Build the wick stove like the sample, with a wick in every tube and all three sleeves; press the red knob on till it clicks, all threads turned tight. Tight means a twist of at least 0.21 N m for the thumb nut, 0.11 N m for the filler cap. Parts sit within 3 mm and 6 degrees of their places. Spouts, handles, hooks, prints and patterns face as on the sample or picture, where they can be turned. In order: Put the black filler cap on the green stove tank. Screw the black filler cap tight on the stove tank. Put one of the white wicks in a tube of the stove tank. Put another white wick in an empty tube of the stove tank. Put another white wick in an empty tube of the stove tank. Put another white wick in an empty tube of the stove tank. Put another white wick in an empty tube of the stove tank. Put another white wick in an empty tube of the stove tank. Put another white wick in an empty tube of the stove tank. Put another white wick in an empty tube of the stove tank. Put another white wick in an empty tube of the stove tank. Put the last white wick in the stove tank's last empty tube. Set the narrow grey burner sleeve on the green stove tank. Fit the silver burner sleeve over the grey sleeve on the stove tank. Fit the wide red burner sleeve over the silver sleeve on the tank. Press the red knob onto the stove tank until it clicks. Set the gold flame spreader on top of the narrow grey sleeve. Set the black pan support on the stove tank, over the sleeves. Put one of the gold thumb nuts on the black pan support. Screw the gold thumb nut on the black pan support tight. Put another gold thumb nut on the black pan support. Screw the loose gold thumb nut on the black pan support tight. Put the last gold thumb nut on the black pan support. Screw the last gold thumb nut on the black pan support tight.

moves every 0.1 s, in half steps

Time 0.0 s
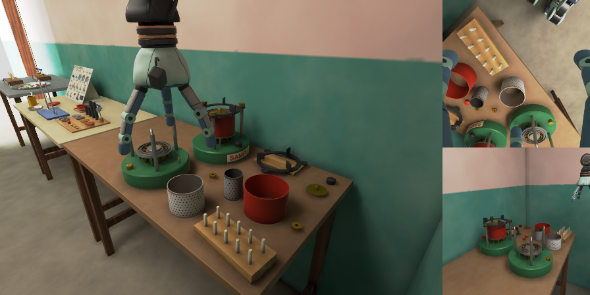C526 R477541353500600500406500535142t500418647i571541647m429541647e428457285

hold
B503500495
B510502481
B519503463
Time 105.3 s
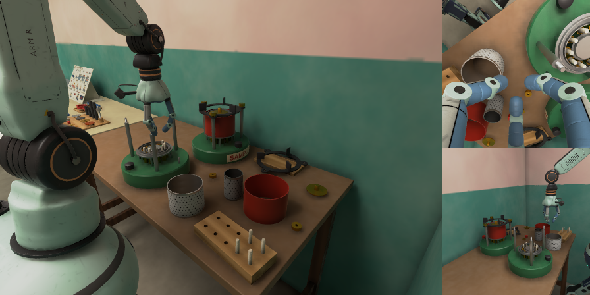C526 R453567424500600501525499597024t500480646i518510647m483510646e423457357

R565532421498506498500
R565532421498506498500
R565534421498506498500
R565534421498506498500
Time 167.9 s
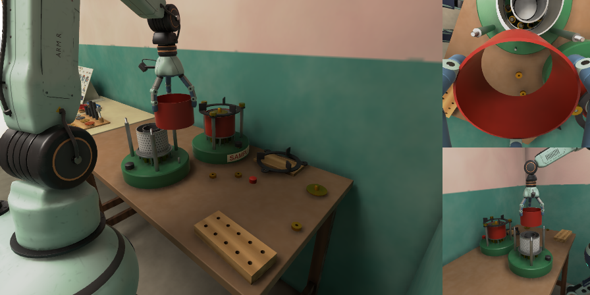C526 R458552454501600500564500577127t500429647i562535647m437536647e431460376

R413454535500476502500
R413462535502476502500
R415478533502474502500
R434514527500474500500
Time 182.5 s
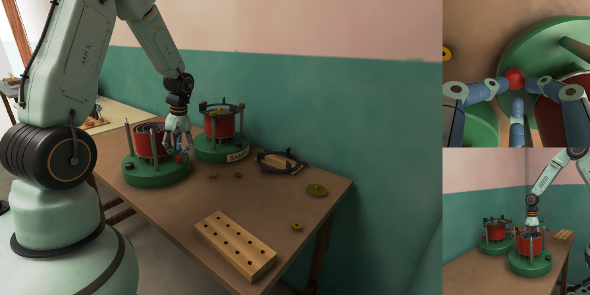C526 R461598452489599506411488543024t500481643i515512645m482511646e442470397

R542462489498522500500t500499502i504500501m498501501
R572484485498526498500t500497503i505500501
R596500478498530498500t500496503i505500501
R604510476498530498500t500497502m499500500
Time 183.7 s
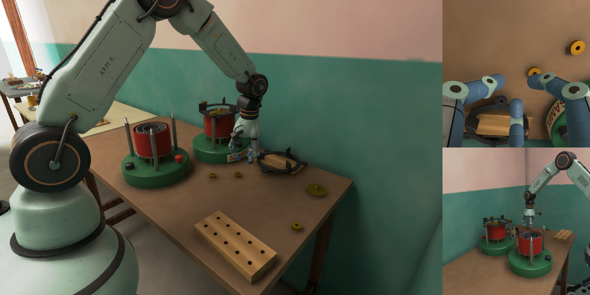C526 R524598438497600505457494590032t500476646i520512646m480512647e467481396

R606512476496530496500
R608510476496530496500
R608510478496530498500
R606512478498530498500
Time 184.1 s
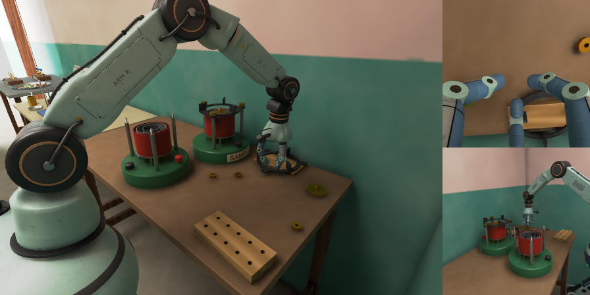C526 R548601432499600503479497598032t500476646i520512646m480512647e480492395

R606512476498530498500
R608510476496530498500
R606512476496530498500
R600520478498530498500
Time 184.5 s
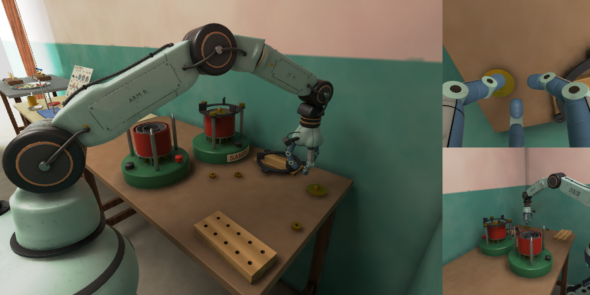C526 R571603427499600500502500600032t500476646i520512646m480512647e494509394

R588526483498530498500
R558538489500526498500
R528542496500518498500
R508526500500510496500
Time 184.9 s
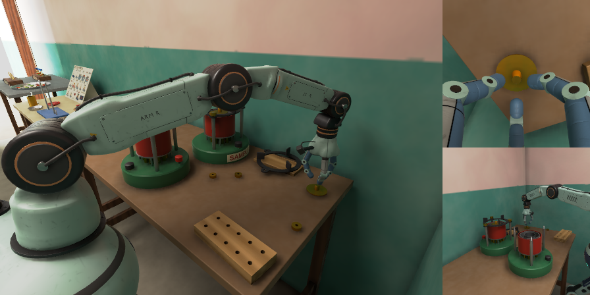C526 R581611424500600500518500598032t500476646i520512646m480512647e503528392

R502510502
hold
hold
R500512500t500505500i497497500m504497500
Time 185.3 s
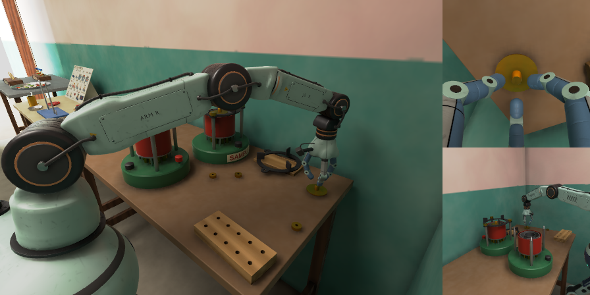C526 R581612425501600500519500598032t500476646i520512646m480512647e503528392

R500526500
R500534500t500505500i497498500m504497500
R500534502t500505500i496498500m505497500
R500522500t500505500m505497500
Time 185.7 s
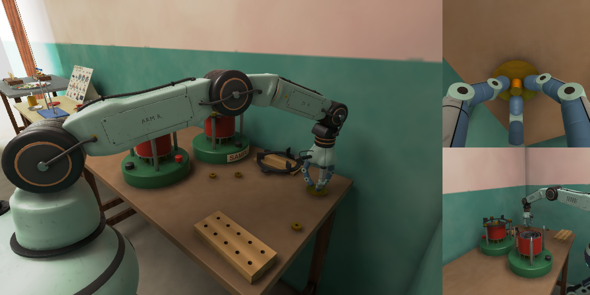C526 R581619425501600500519500598019t500483647i516509646m485509647e503532393

Rt500505500i496498500m505497500
R500500500t500505500i496498500m505497500
Rt500501500i496498500m501500499
Rt500501499i499499499m503499498
Rt500507496i492495495m510494494
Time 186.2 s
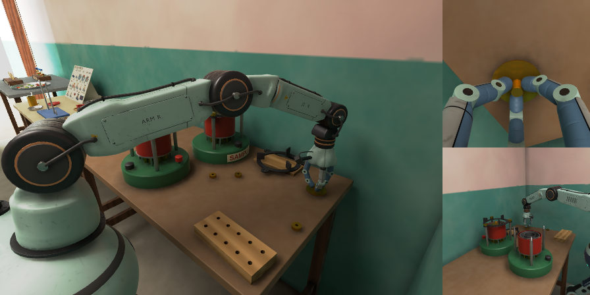C526 R581619425501600500519500598014t500486647i513508647m487507647e503532393

Rt500512494i487493492m515491491
R500496500m514492492
R500474500500504500500
R494450500500510500500t500510495
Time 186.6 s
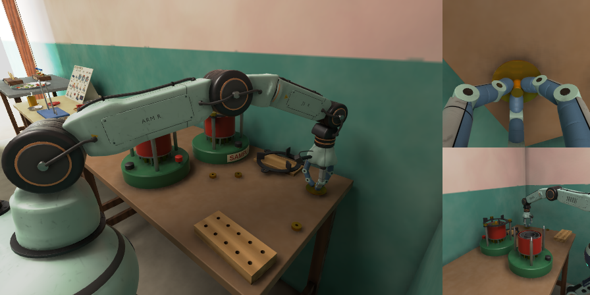C526 R581617425501600500520500598011t500488646i513508646m489507646e503531393

R470440507500516500500i488493493
R444446515500520502500i487492493m514491492
R420452521500522502500t500512494i485491491m516490490
R406462524500524500500t500513493i483490490m517489489
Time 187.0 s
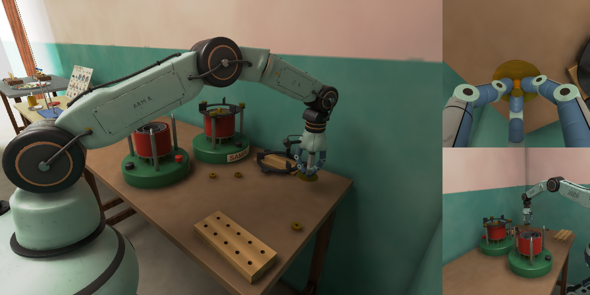C526 R570606428501600500533500594010t500487646i513507646m489506646e496513394

R400466526500524500500t500514492i482490489m518489488
R398466526500522502500
R400466526500522502500
R400466526500524502500
